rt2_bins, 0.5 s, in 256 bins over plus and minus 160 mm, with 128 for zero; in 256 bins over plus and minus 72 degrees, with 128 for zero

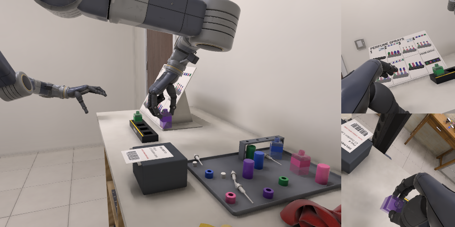R 431 -258 963, 10 -12 -99, -69 70 -16, 27, tips 15 26 124, 24 68 125, 6 68 125, -10 43 56, -22 42 51. L 604 198 929, 16 -73 -66, -57 48 -66, 96, tips 15 12 123, 21 -106 124, 4 -106 125, -13 -107 122, -28 -104 102. Base. Camera -263 -584 1149, 89 39 -24, 41 -91 1

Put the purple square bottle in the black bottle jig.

0 158 196 106 128 128 128 224 129 130 127 128 127 128 128 127 127 128 128 128 128 128 128 128 129 128 128 128 128 0 128 128 128 128 128 128 128 128 128 128 128 128 128 128 128 128 128 128
